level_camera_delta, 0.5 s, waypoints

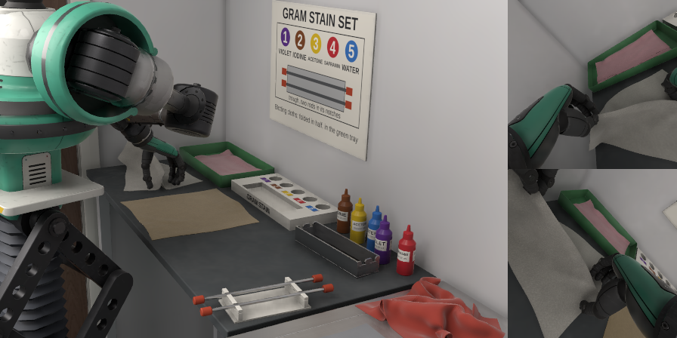R -232 557 1619, 1 100 0, 78 -1 62, 50, tips 15 14 124, 21 79 125, 3 79 125, -13 80 121, -28 81 110. L -310 477 1765, 6 100 3, -74 7 -67, 0, tips 17 -48 121, 22 -58 126, 5 -54 124, -12 -51 122, -28 -53 109. Base. Camera 1422, 0 31 95, 100 -1 0

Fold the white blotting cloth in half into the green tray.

R500503499500501500501t500500500i500501500m501501500r500500500l500500500 L500503500t503476486i498519491m500508496r500500500l500500500 B500500500
